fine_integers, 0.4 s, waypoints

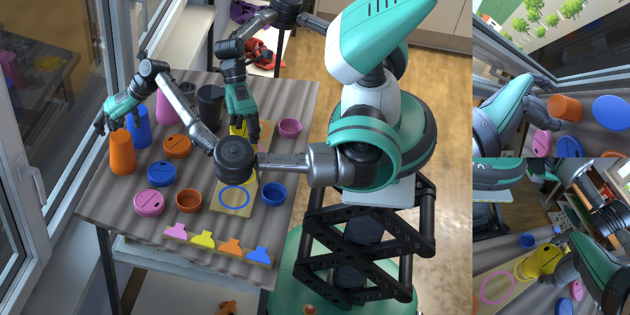R 365 75 186, -1 2 -100, -56 83 2, 74, tips 16 4 125, 24 92 126, 7 93 125, -11 43 56, -22 42 51. L 706 128 151, -1 1 -100, -88 -47 1, 80, tips 15 1 124, 24 -95 125, 6 -94 125, -10 -40 66, -22 -39 60. Base. Camera 173 1259 1333, 12 -68 -72, -97 -23 5
36479,7468,18593,9218,-29954,-311,7385,1584,406,12491,2440,9239,12609,650,9344,12538,-1057,4313,5600,-2206,4163,5065,70601,12847,15088,26926,-16179,-164,8014,1524,76,12425,2359,-9471,12548,612,-9404,12548,-962,-4022,6568,-2172,-3928,5983,0,0,0

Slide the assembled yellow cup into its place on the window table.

36480,7532,15045,8598,-30265,-344,5846,2039,6214,10883,2106,6302,12437,642,6199,11918,-1033,4297,5584,-2137,4084,5136,70598,12832,15071,26922,-16181,-166,8012,1545,133,12392,2359,-9481,12479,614,-9400,12552,-965,-4041,6554,-2158,-3929,5994,-1,2,0
